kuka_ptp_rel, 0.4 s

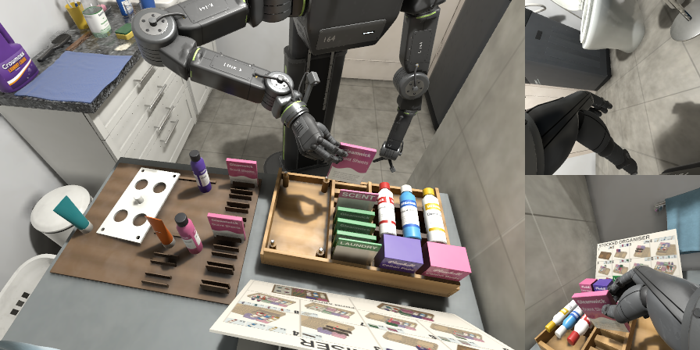R joints 86 77 -112 138 -11 -40 153, 473 -169 965, 42 73 -54, 91 -38 19, 6, tips 13 30 104, 20 48 105, 5 49 105, -8 34 48, -18 34 44. L joints 13 13 -107 21 65 -54 136, 83 318 392, -47 -15 -87, 25 -97 3, 81, tips 13 10 103, 18 -89 104, 3 -90 105, -11 -90 102, -24 -88 86. Torso joints 683. Base. Camera 853 -417 1428, -62 12 -78, 24 97 -4

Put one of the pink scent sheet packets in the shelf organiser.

R: PTP_REL {A1 -18.09, A2 -0.35, A3 14.50, A4 -1.37, A5 -12.73, A6 0.60, A7 11.99}
R: GRIP(0.0)
L: PTP_REL {A1 0.06, A2 0.17, A3 -0.08, A4 0.39, A5 -0.09, A6 -0.07, A7 0.26}
